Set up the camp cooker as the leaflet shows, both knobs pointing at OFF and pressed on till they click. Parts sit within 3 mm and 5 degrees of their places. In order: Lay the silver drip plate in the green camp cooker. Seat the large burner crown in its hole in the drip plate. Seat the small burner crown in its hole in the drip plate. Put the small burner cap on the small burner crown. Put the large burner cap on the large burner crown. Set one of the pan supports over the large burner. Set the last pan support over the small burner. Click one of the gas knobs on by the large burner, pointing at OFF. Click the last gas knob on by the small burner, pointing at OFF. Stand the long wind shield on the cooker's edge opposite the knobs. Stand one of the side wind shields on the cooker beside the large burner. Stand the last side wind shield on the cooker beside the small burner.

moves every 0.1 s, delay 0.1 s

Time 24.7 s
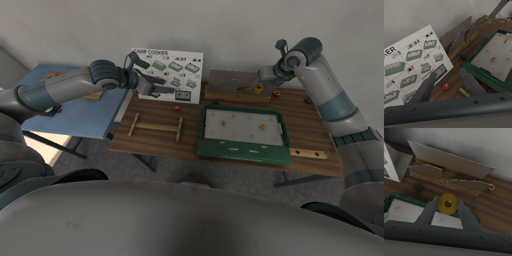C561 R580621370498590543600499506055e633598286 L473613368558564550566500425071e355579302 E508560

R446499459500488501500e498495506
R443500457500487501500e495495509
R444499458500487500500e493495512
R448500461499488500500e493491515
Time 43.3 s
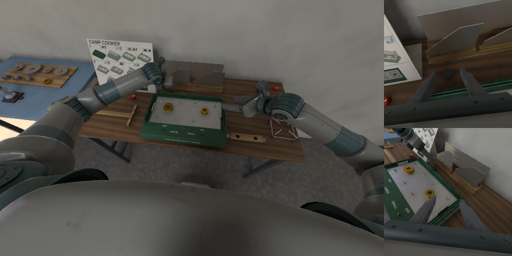C561 R549628355456564563582500557070e645601262 L464655411509582557599499485071e389602322 E508560

R546499495500505500500e525476469 L499525508
R539499495500505500500
R525499497 L499505501
hold
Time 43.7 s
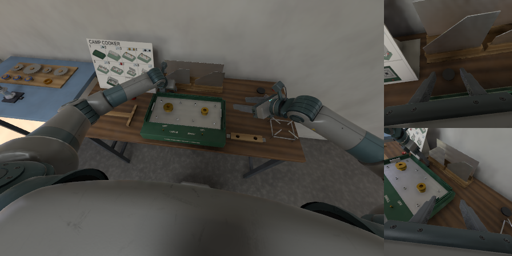C561 R562628354460564566585500552070e652595253 L464661414508582557599500486071e392605322 E508560

L499500500
hold
hold
hold
hold
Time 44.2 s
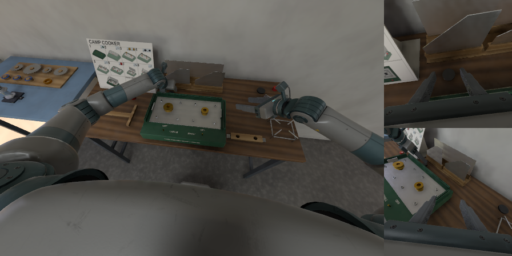C561 R564628354460564566586500552070e653594253 L464662414508582557599500486071e392605322 E508560

hold
hold
R498499499 L498499499
hold
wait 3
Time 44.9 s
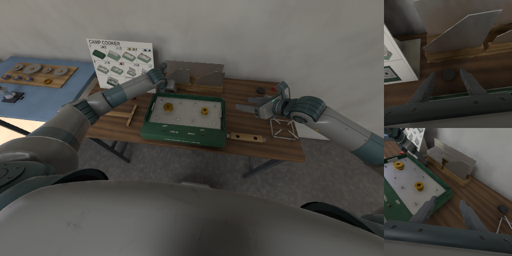C561 R563628354460564566586500552070e653594253 L464662414508582557599500486071e392605322 E508560

L501506502500499500500
L501513505e509502504
L502520507
L501522508
L501521507500500500500
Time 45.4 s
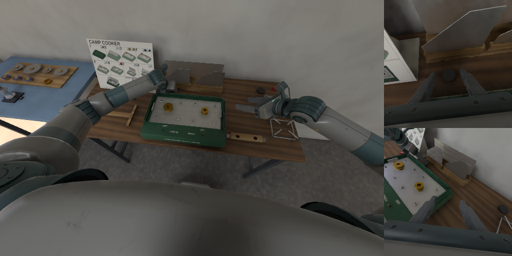C561 R563628354460564566586500552070e653594253 L464666416507582557599500487071e394606323 E508560

L501518506
L500512503
hold
hold
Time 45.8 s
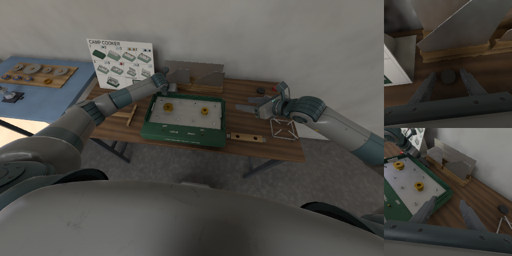C561 R563628354460564566586500552070e653594253 L465671418507582557599500487071e396608323 E508560

L500500499500500500460
L500499499500500500460
L500499500500500500460
L500499500500500500490
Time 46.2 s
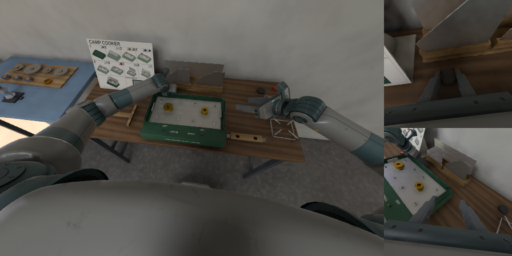C561 R563628354460564566586500552070e653594253 L465672418507582557599500487042e396608323 E508560

L499499499500500500490
L499499499500500500490
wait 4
L500487499
L501474498500501500500
L508457492500503500500
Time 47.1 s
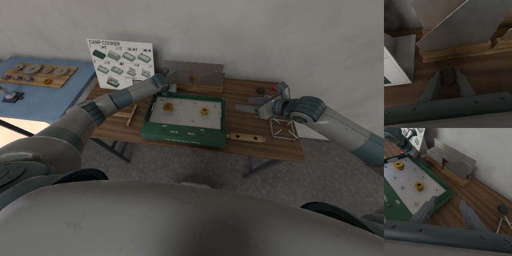C561 R563628354460564566586500552070e653594253 L465669418507582557599500487042e396607323 E508560

L515446485500505500500
L522440478500508500500
L527439473500509500500
L528445471500510500500
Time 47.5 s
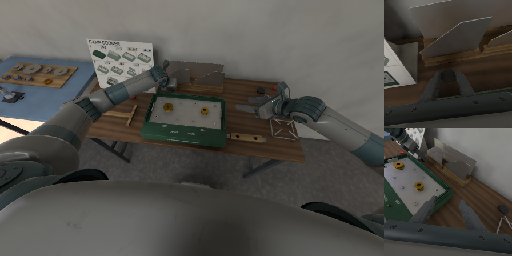C561 R563628354460564566586500552070e653594253 L470652412511582556598500480042e393601325 E508560

L529455469500511500500
L532468467500512500500e501488508
L536480464499513500500
L537488462499514500500
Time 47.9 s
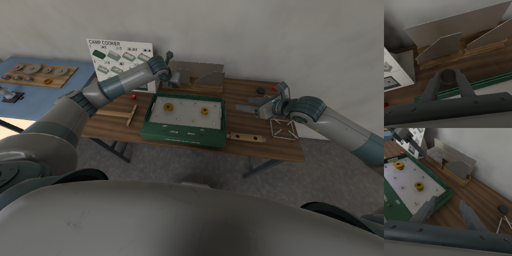C561 R563628354460564566586500552070e653594253 L479641404517582555595500470042e393597328 E508560

L538493461499514500500
L541495459500515499500
L544495455500516499500
L544496454500516500500
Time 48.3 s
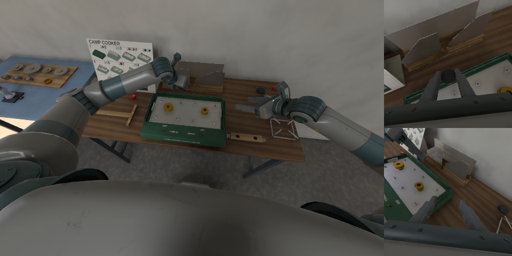C561 R563628354460564566586500552070e653594253 L491639392525582551590500456042e395598328 E508560

L543496455500516500500
L542496456500515500500
L544496455500516500500
L546496452500517500500e524504508
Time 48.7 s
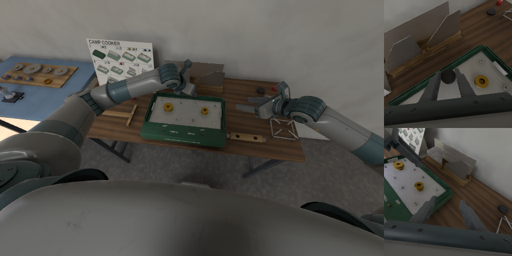C561 R563628354460564566586500552070e653594253 L506638376534582546580501440042e401600330 E508560

L547497451499517499500e526504508
L538504459499514499500e521506505
L527511471500510499500
L514511484500506500500
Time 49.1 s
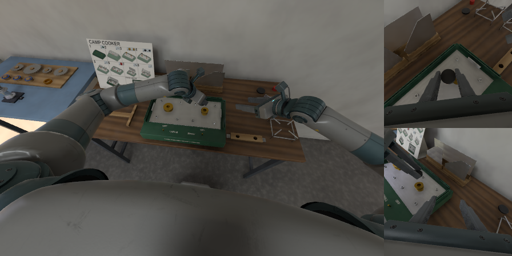C561 R563628354460564566586500552070e652594253 L517638364541582540570500429042e408602332 E508560

R499499499 L506507492
hold
hold
hold
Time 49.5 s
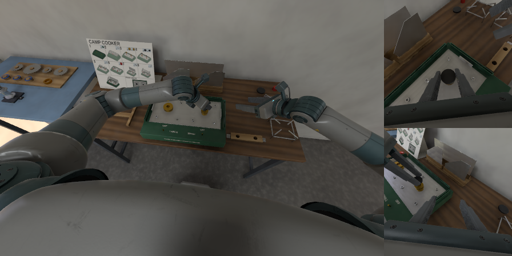C561 R563628354460564566586500552070e653594253 L520641362542582538567500426042e409603331 E508560

hold
L498506500
L498512500
L498515500
L498513500
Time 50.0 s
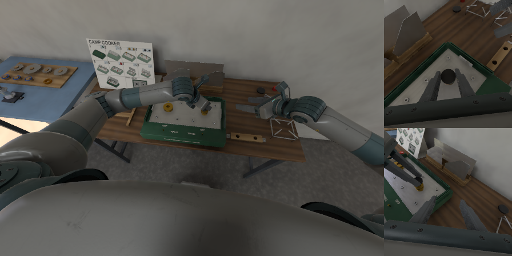C561 R563628354460564566586500552070e653594253 L520644362542582538567500426042e409605330 E508560

L499511500
L499509499
L499506499
L499503499
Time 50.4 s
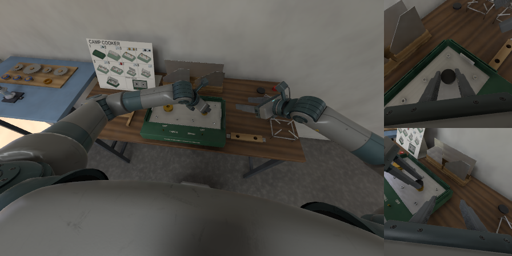C561 R563628354460564566586500552070e653594253 L520647362542582538567500426042e408606329 E508560

hold
hold
R507502507500502500500 L499500499500500500520
R516507517500505500505 L498498499
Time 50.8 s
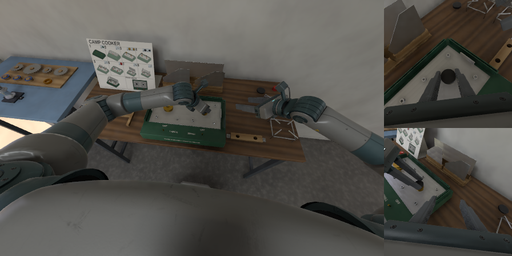C561 R563628354460564566586500552070e653594253 L520647362542582539567500426043e408607329 E508560

R528513530500510500500 L497488497
R538518541500513500505 L494476495
R545521548500515500500e492510510 L489461494501500499500
R550522551500517500500e490510513 L483451494501500498500
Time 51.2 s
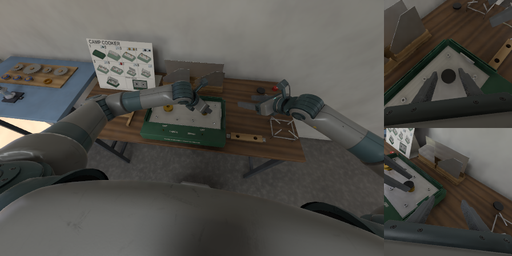C561 R572632363467564569590500543078e651596254 L519644361542582539567500426062e407604330 E508560

R551522552500517500500 L477442497502500497500
R552523552500518499504 L472436501503500496504
R552523553500518499500 L469434503504501496500e469462505
R552523553501518499503 L467432504504501496500
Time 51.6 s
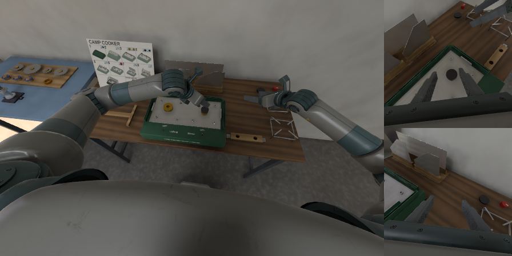C561 R588640380479564574596501527082e647600259 L512626361545580541568500426066e399595332 E508560

R552522553501518500500 L465433504504501496500
R553523553501518500500 L463435504504500496503
R553523552500518500500e475512533 L460443505504500495500
R552523552500518499500e473510536 L457453505504501495500
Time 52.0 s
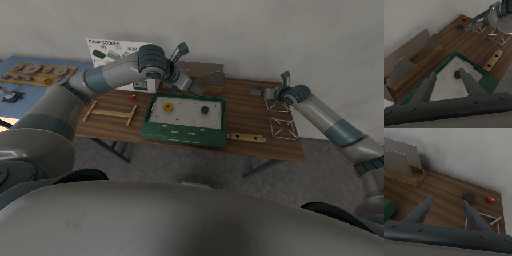C561 R605647396493564576600501508085e641605267 L502606363548576544567500426069e388583331 E508560

R550524551500517499500 L454469506504501496500
R546525548500515499500 L452482506504501496500
R534527539500511499500 L452492507503500497500
R521527528501507499500 L451496506503500497500e450489457
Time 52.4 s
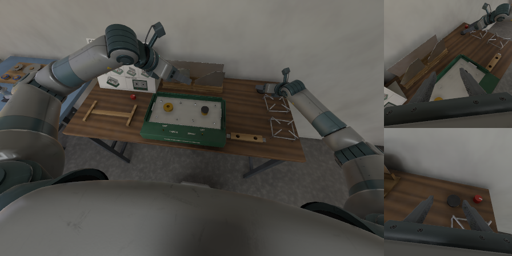C561 R621655412506565576600501491085e633607278 L488596365552572546566500425069e372578322 E508560

R509520516 L448497507503500497500
L444498507503500496500
L439498508504500496500
L437498508504500496500
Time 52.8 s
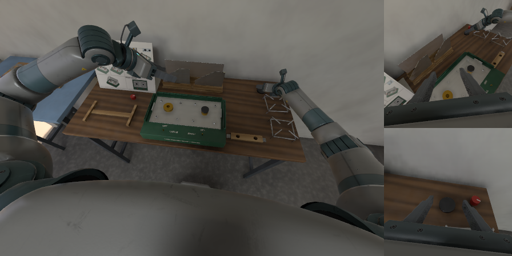C561 R625662417510564576599500487085e629609282 L472596367555568548566500425069e356574306 E508560

L444498508504500497500
L455498506503500497500
L472498504
hold
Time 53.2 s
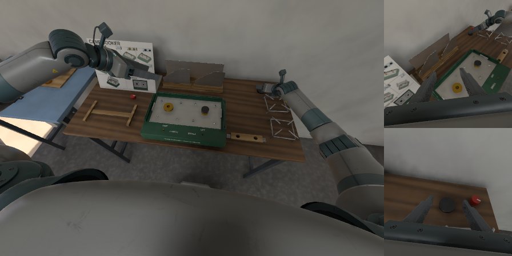C561 R625662418510564576599500487085e629609282 L454595371558564551566500425069e346568291 E508560

hold
hold
hold
hold
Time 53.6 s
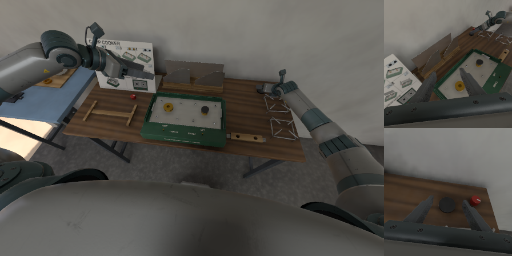C561 R625662418510564576599500487085e629609282 L453595371558564551566500425069e345567289 E508560

hold
R501499499 L501499498
L501500498
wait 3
R501508502
R502518506499501500500
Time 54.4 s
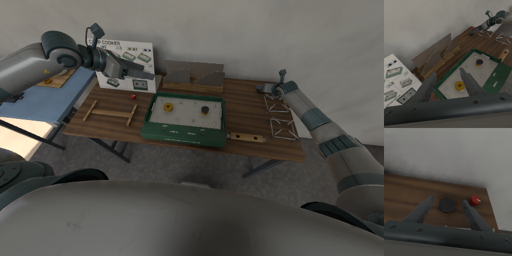C561 R625662418510564576599500487085e628609282 L453596371558564551566500425069e345567289 E508560

R502525509
R502524510
R501517507500500500500
hold
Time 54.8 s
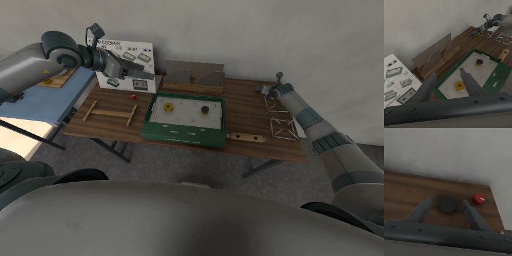C561 R626670421511565576599500486085e624610286 L453596371558564551566500425069e345567289 E508560

hold
R500499499500500500460
R500499499500500500460
R500499499500500500460
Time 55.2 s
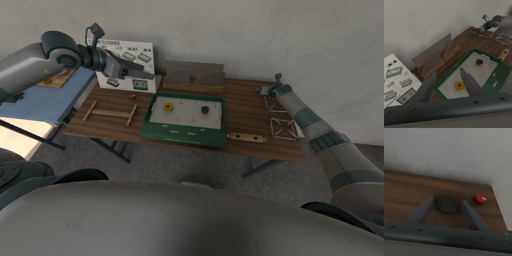C561 R626671421510564576599500486056e623611287 L453595371558564551566500425069e345567289 E508560

R500499499500500500460
R500499499500500500490
R500499499500500500490
R500499499500500500490
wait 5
R499487499
R495475498500499500500
R479467493501495500500
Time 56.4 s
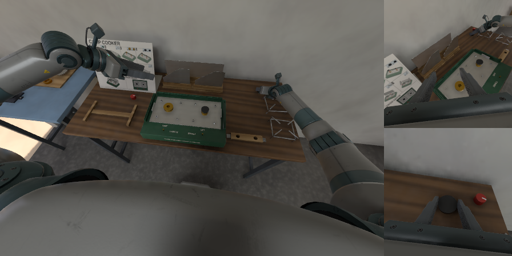C561 R625670421511565576599500486055e624610286 L453596371558564551566500425069e345567289 E508560

R460467486501491500500
R443472480500487500500
R433475477500485500500e510498489
R428478475500484501500e508498492
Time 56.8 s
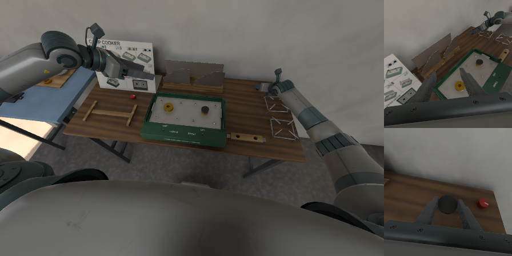C561 R613660418504564576600500495055e628609282 L453595371558564551566500425069e345567289 E508560

R427479474500484501500
R426479474500484501500
R426479474500483500500
R425478474500483500500
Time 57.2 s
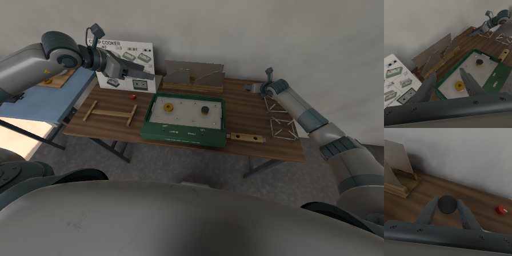C561 R591654411491564576599500512055e629610280 L453596371558564551566500425069e345567289 E508560

R425478474500483500500
R425479474500483500500e494498510
R426479474500483500500e492497512
R426480473500483501500e489498514
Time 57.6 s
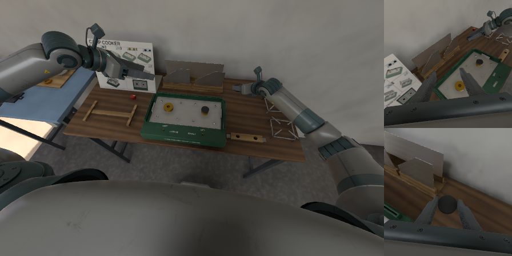C561 R568647403478564573596499529055e628609283 L453596371558564551566500425069e345567289 E508560

R426482472500483501500e486500516
R426484473500484500500e483501517
R426487473500484500500e480501519
R431489474500485500500
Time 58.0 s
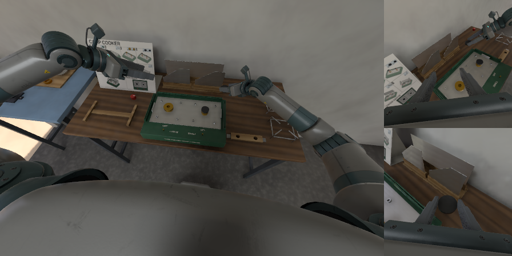C561 R544642396465564568589500545055e623610288 L453596371558564551566500425069e345567289 E508560

R436492475500485500500
R438493476500486500500
R436494476500485501500
R433494474500485501500
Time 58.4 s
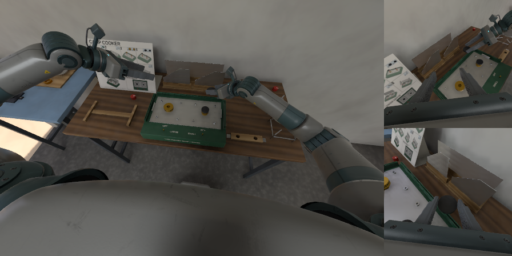C561 R524640389456565562581499559055e616611293 L453596371558564551566500425069e345567289 E508560

R429494473500484501500e469502522
R427495471500483500500e466501524
R426494471500483500500e463499525
R426494471500483500500e460499524
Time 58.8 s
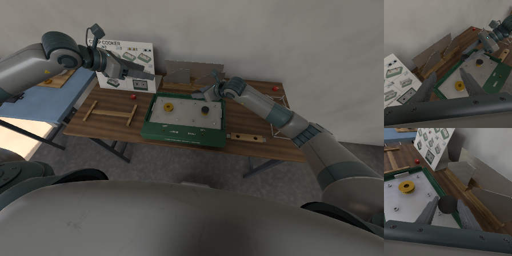C561 R502639381445565553570500572055e607612300 L453596371558564551566500425069e345567289 E508560

R426494471500483500500e458498524
R427494471500483500500e456497523
R431496472500484500500e456497521
R445503477500487500500e464500514
